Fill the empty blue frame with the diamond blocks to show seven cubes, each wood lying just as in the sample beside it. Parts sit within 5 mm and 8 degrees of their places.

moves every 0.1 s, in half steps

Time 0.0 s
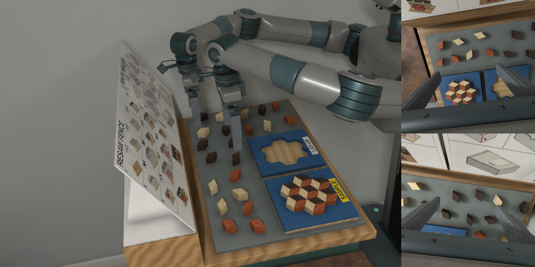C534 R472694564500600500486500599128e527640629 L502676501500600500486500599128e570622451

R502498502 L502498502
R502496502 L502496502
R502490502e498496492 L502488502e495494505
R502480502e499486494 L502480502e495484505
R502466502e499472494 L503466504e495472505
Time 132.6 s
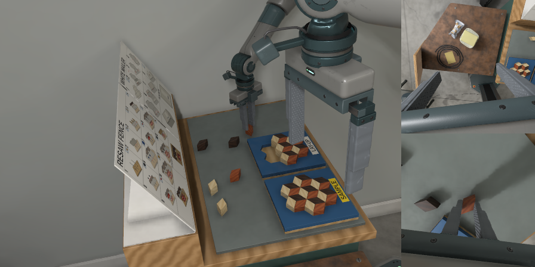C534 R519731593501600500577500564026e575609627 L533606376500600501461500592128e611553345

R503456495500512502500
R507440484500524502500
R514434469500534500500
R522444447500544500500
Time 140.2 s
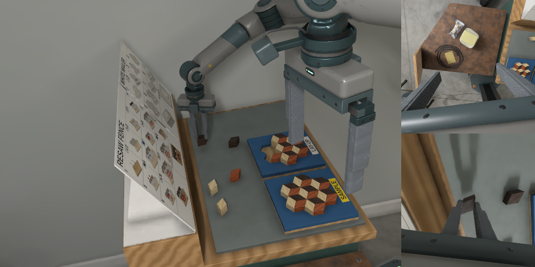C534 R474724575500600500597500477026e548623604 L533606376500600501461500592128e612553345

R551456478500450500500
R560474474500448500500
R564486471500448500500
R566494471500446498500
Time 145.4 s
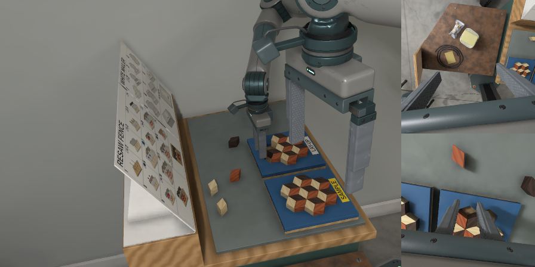C534 R522724538501600500483500599039e553621610 L533606376500600500461500592128e611553345

R376498427500492502500e423524411
R396506437500492502500
R421514452
R453514470500496502500
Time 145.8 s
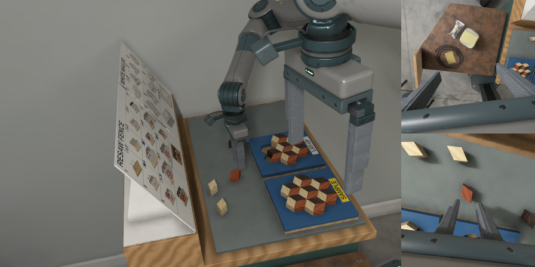C534 R504725528501600500479500598039e542625597 L533607376500600500461500592128e612553345

hold
R493502495
hold
hold
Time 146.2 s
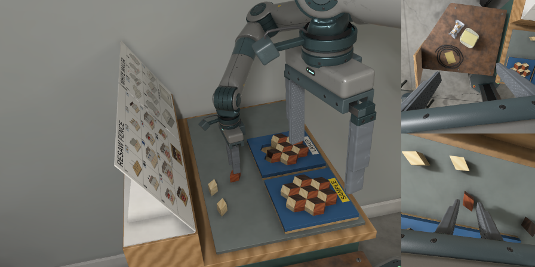C534 R501726526500600500478500598039e541626594 L533606376500600501461500592128e612553345

hold
R502516500
R502532500
R502534500500498500500
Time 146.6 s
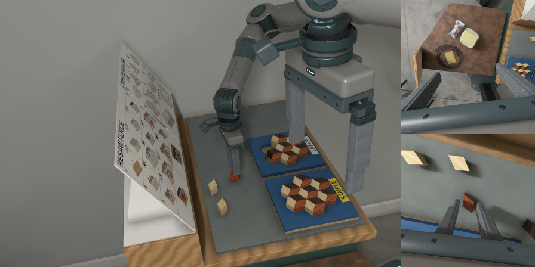C534 R501729526500600500478500598039e541627594 L533606376500600501461500592128e612553345

R502522500
R502510500
hold
hold
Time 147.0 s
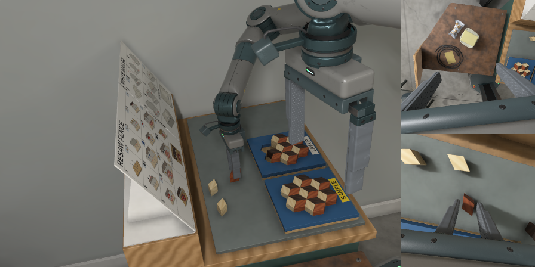C534 R500731526500600500477500597039e540628593 L533606376500600501461500592128e612553345

R502498500500500500475
hold
hold
hold
R502494500
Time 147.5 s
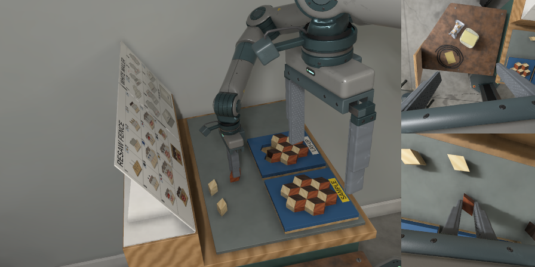C534 R500731526500600500477500597026e540629593 L533606376500600501461500592128e612553345

R504476501
R509454502500502502500
R521438512500504500500
R536434528500506500500
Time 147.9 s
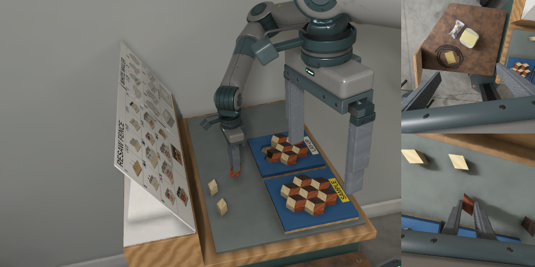C534 R502725527500600500478500598026e541626595 L533607376500600501461500592128e612553345

R563442549500506500500
R587456569500506500500
R604474582500508500500
R611488588500508498500
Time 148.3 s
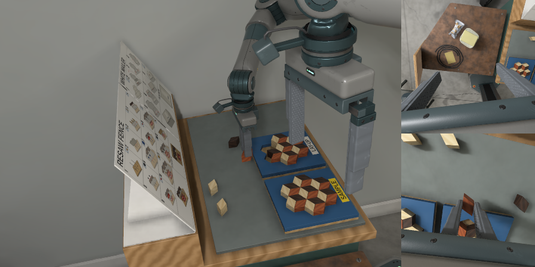C534 R514719538499600500482500598026e550620607 L533606376500600501461500592128e612553345

R613494590500508498500
R611498586
R593502571500506500500
R572506555
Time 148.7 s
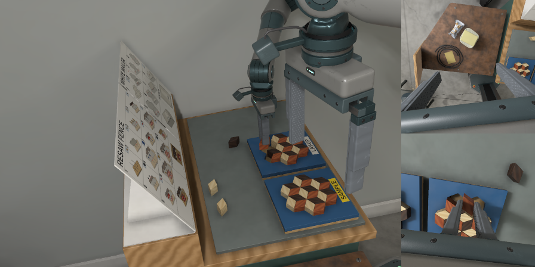C534 R531719551499600500485500599026e563615619 L533606376500600501461500592128e611553345

R545506532
hold
R509500504502502498500
hold
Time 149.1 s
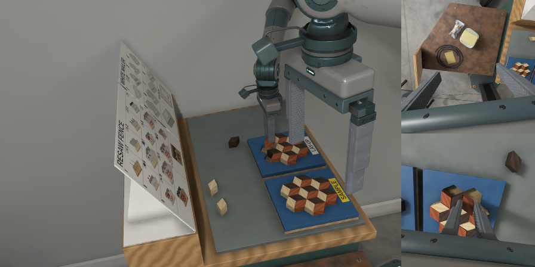C534 R534720554500600500487500599026e567613622 L533606376500600501461500592128e611553345

hold
R504498499500500500500
hold
R506502499
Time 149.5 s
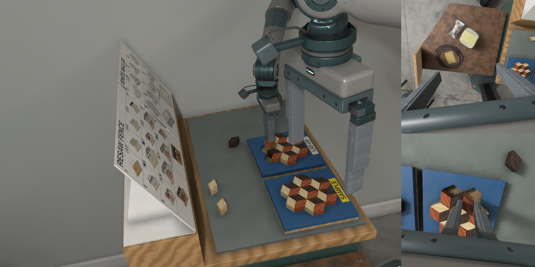C534 R534720554500600500487500599026e567613622 L533606376500600501461500592128e611553345

R508510498
R512522498
R511530496
R509536496
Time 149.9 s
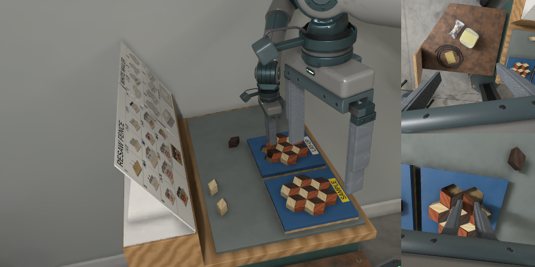C534 R536723554500600500487500599026e567614622 L533606376500600501461500592128e611553345

R506532497
R504524497
R502512500500500502513
R502504500
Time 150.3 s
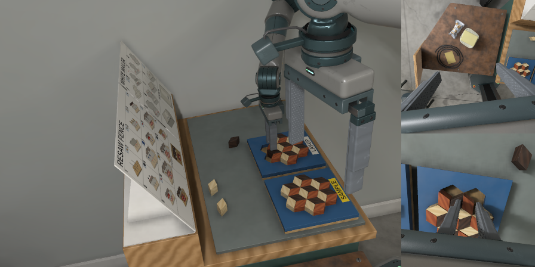C534 R536727554500600500487500599039e565616621 L533606376500600501461500592128e611553345

hold
hold
hold
hold
R494486503
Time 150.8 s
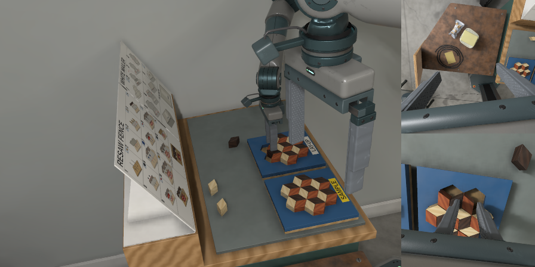C534 R536727554500600500487500599039e565616621 L533606376500600501461500592128e611553345

R484476511
R458472527
R433476544
R408484559500502500500
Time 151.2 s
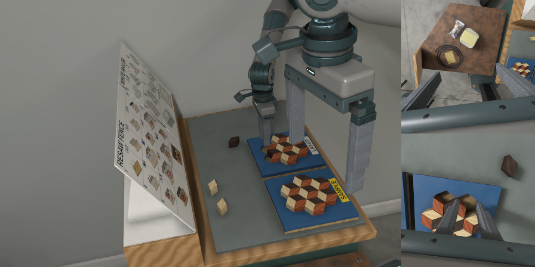C534 R529724558500600500487500599039e566614622 L533606376500600501461500592128e611553345

R393490570e489490494
R384494576
R386496573
R404506564
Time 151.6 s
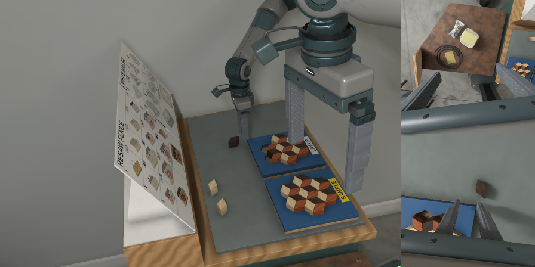C534 R511724570501600500488500599039e565613621 L533606376500600501461500592128e611553345

R428514547500502502500
R457516529
hold
hold
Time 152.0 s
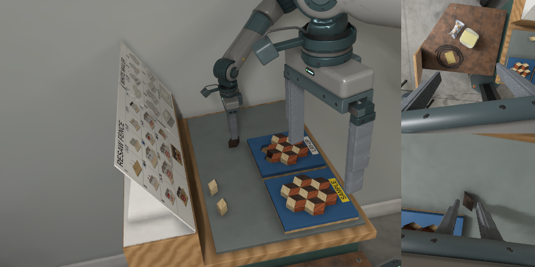C534 R503726575500600500489500599039e562615619 L533606376500600501461500592128e612553345

hold
hold
hold
R502514500
R502530498500502500500
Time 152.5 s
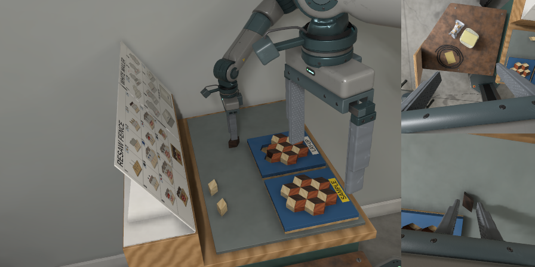C534 R503727575500600500488500599039e562615619 L533606376500600501461500592128e612553345

R504532497
R504522499
hold
R502502500
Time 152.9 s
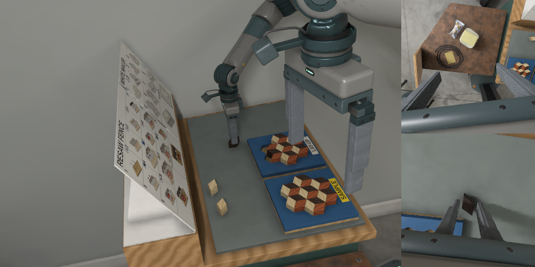C534 R503731575500600500489500599039e561617617 L533606376500600501461500592128e612553345

hold
R502498498500500500475
hold
hold
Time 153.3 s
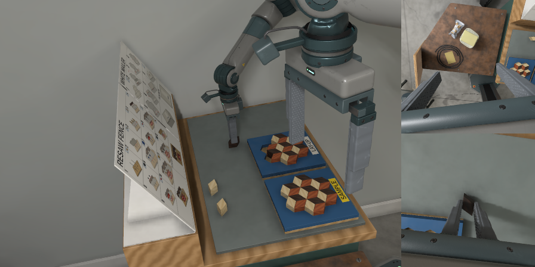C534 R503731575500600500489500599026e561617617 L533606376500600501461500592128e612553345

hold
R502494500500502500500
R504476499500506500500
R506454499500514502500
R513438495500526502500
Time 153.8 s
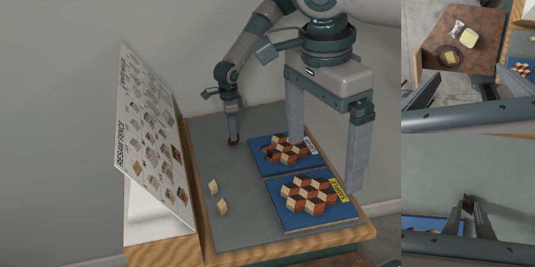C534 R503727575500600500494500600026e562616618 L533607376500600501461500592128e612553345

R525434491500538500500
R539444482500546500500
R552456475500550500500
R562474472500552500500
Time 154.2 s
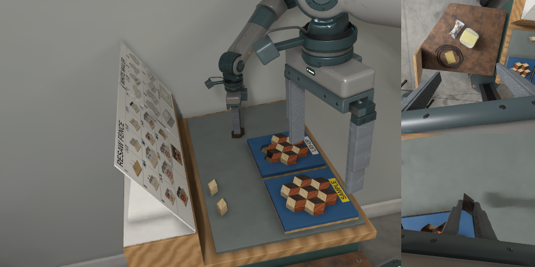C534 R509719572499600500518500598026e566612621 L533606376500600501461500592128e612553345

R568486470500552498500
R570494470500552498500
R569496468500552498500
R570498470500552500500
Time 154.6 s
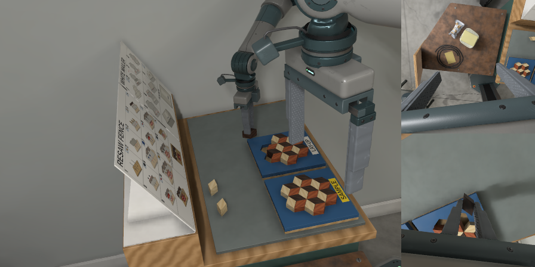C534 R519718568500600500545500589026e569610624 L533606376500600501461500592128e611553345

R569498468500552500500
R569498468498552500500
R567498468498552500500
R558502474500548500500
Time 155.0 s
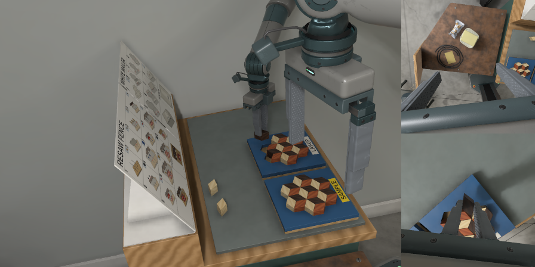C534 R529718563500600500569500573026e571610625 L533606376500600501461500592128e611553345

R543506481500542500500
R528506488500528498500
hold
hold
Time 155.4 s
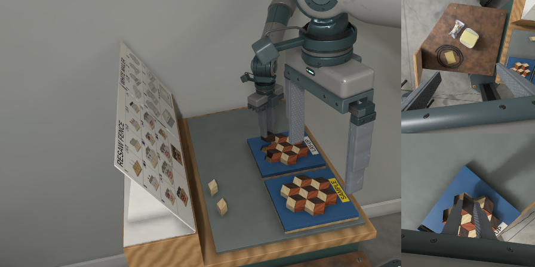C534 R534719561500600500579500561026e571610625 L533606376500600501461500592128e611553345

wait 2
R502500500
R502506500
R507516496
R513528493
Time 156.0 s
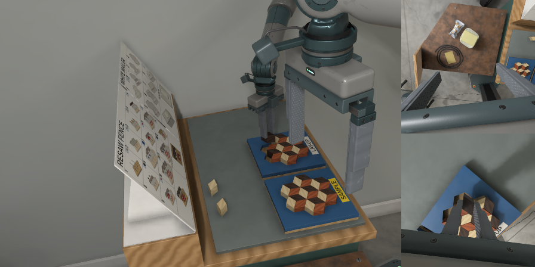C534 R534720561500600500579500561026e571611625 L533606376500600501461500592128e611553345

R513536493
R509538496500500502500
R504528499
R502516500500500502513
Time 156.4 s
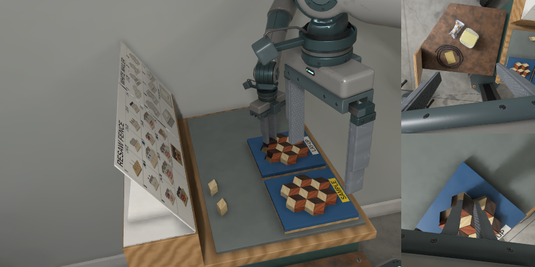C534 R535726560500600500579500561026e569613624 L533606376500600501461500592128e611553345

R502506500
hold
hold
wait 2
R498488492500502500500
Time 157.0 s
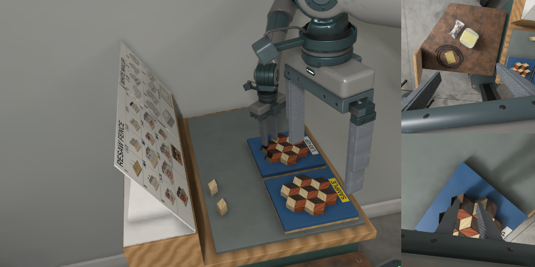C534 R535727561500600500579500561039e569614623 L533606376500600501461500592128e611553345

R490476482500504500500
R473472454500506500500e465508476
R456476429500508500500
R438484404500510500500
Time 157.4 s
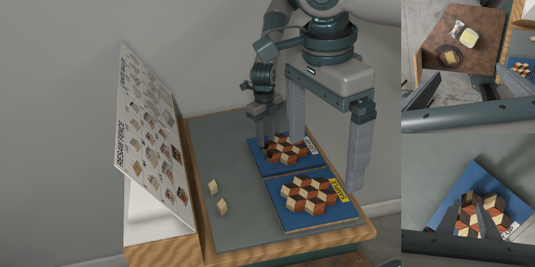C534 R530724554500600500581500558039e566615621 L533606376500600500461500592128e611553345

R427490390500512500500
R424494382500512500500
R421496379500512500500
R423496379500512502500e411542397
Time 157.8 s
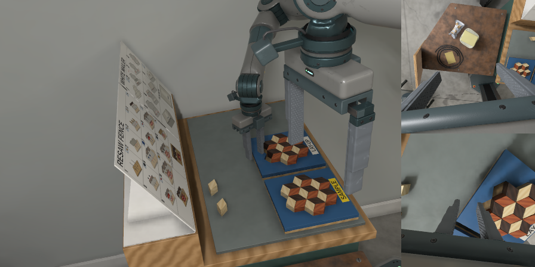C534 R518724535501600500585499553039e552622609 L533607376500600500461500592128e611553345

R423496379500514502500e414534393
R423496379500512502500e419532388
R421496379500512502500
R421496379500512500500
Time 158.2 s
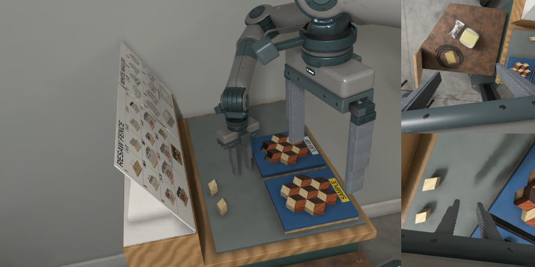C534 R505723516500600500588499547039e539627592 L533606376500600500461500592128e612553345

R421496379500512502500
R424498380500512502500
R426498382498512502500
R438508402498512502500
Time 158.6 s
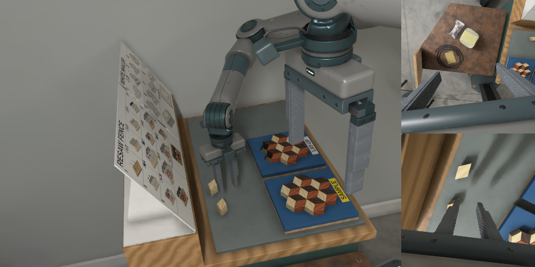C534 R492723497501600500591499541039e530631573 L533606376500600500461500592128e612553345

R453516426498510502500
R473516456
R488510478
hold
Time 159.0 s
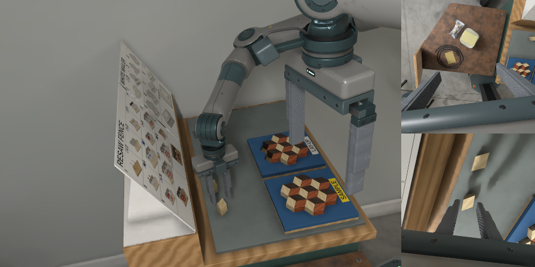C534 R487726490500600500593500537039e527634562 L533607376500600501461500592128e612553345

hold
R502498500500500500500
hold
hold
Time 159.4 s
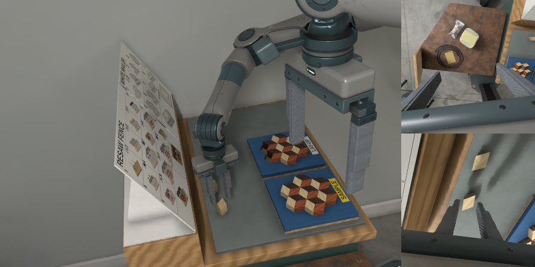C534 R487726490500600500593500537039e527634562 L533606376500600501461500592128e612553345

hold
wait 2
R503498504
hold
R502498502
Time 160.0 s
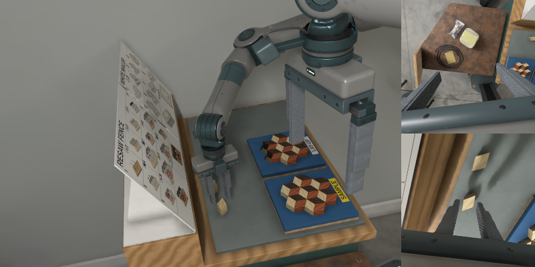C534 R487726490500600500593500537039e527634562 L533606376500600501461500592128e612553345

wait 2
R504514499500502500500
R504528499
R504532501
R502522500
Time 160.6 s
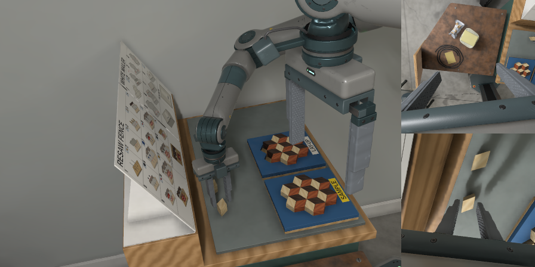C534 R487730490500600500593500537039e527636561 L533606376500600501461500592128e612553345

hold
hold
hold
R502498502500500500475
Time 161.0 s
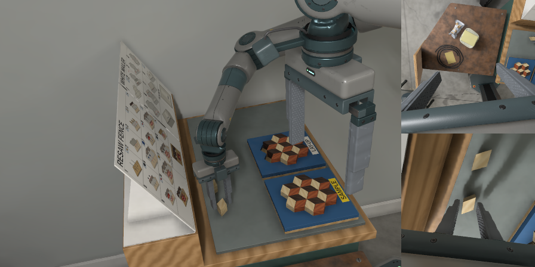C534 R487731490500600500593500537039e527637561 L533606376500600501461500592128e612553345

hold
R502498502
hold
R502494502
R505478503
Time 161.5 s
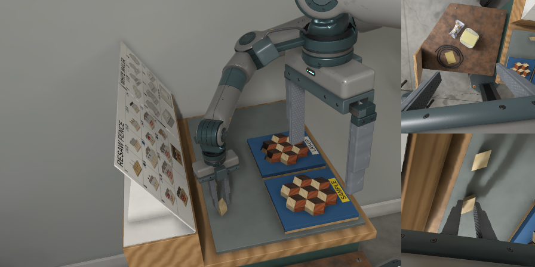C534 R487731490500600500593500537026e527637561 L533606376500600501461500592128e612553345

R507456505500498502500
R516440517500492502500
R529434533500488500500
R553444561500486500500
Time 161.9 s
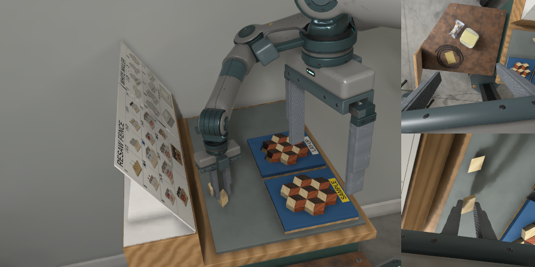C534 R490722493499600500592501540026e527633565 L533607376500600501461500592128e612553345

R574458585500486498500
R587474603500486498500e542470612
R593486612500486498500e551472614
R596494614502486498500e556474609
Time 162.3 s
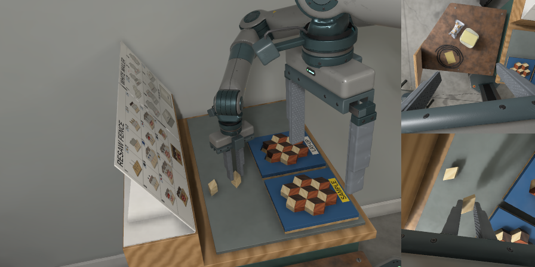C534 R502718509499600500588501547026e534628583 L533606376500600501461500592128e612553345

R598498613502486498500e562474606
R597498611502486498500
R595498612500484498500
R595498612500484498500
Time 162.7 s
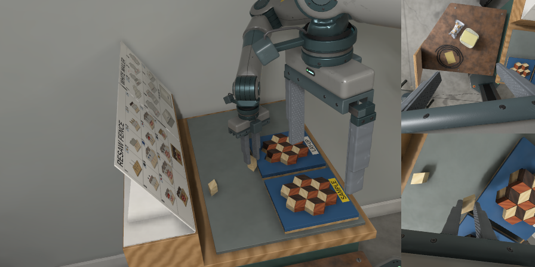C534 R517718527500600500584500554026e544623600 L533606376500600501461500592128e612553345

R593500610500486500500
R579502592500488500500
R562506569502490500500
R539506541502492500500
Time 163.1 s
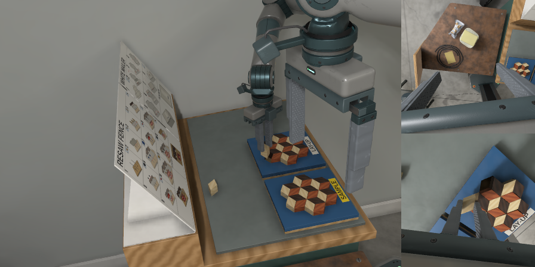C534 R529719541500600500580500560026e557618614 L533606377500600501461500592128e612553345

hold
hold
hold
hold
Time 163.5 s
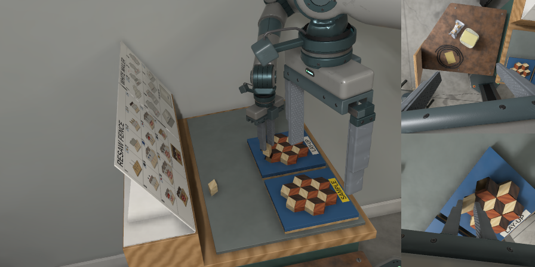C534 R530720543500600500579500561026e559618615 L533607376500600501461500592128e611553345

hold
R504500499
R504504497
R507516496
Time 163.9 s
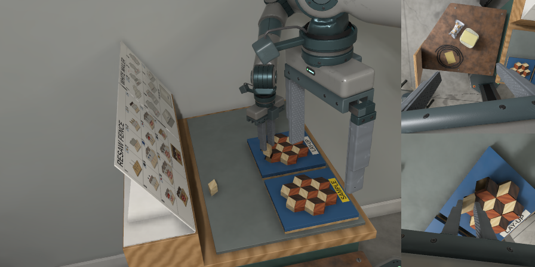C534 R531720543500600500579500561026e559618615 L533606376500600500461500592128e611553345

R510526498
R510536500
R506536499
R504528497
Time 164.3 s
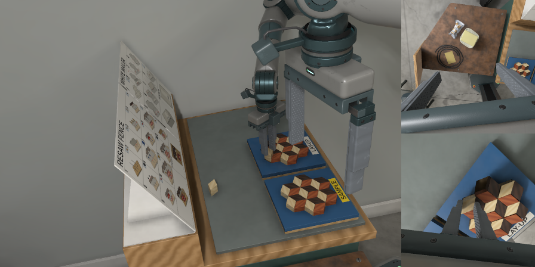C534 R532726543500600500579500561026e558620614 L533606376500600501461500592128e611553345

R502518498500498500513
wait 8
R504498497
hold
hold
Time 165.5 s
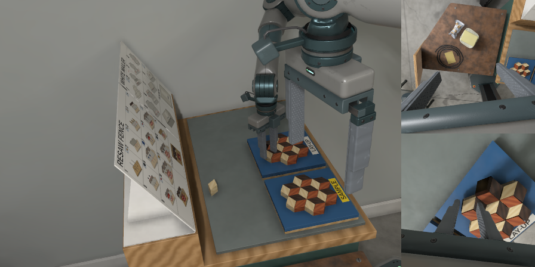C534 R531728542500600500579500562039e557621613 L533606376500600501461500592128e611553345

hold
R495486495500504500500
R484476489500508500500
R458470474500514500500
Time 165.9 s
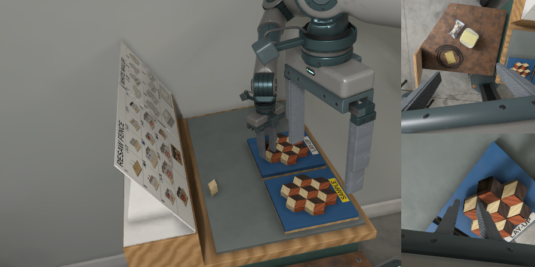C534 R530726542500600500580500560039e557621613 L533606376500600501461500592128e611553345

R433474460500518500500e458504461
R412484446500522500500
R396490439500524500500
R389496434500524500500
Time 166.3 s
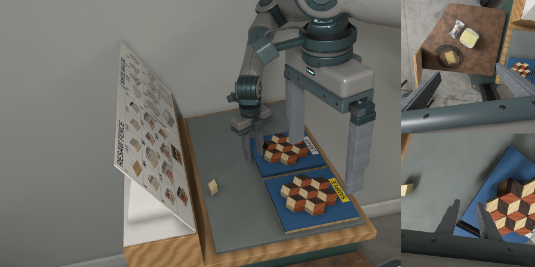C534 R516723534501600500587499550039e550623606 L533606376500600500461500592128e611553345

R385496433500524502500
R385496433500524502500
R385496433500524502500
R387496432500522502500e438516402
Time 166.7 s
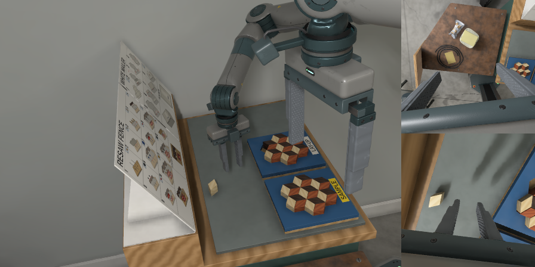C534 R497723523501600500592499538039e540627593 L533606376500600500461500592128e612553345

R390498436500522502500
R406506445498520502500
R429516459498518502500
R459516476500512502500
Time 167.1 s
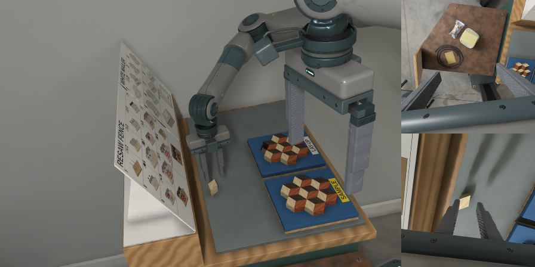C534 R482725515501600500596499528039e532629580 L533607376500600501461500592128e612553345

hold
hold
hold
hold
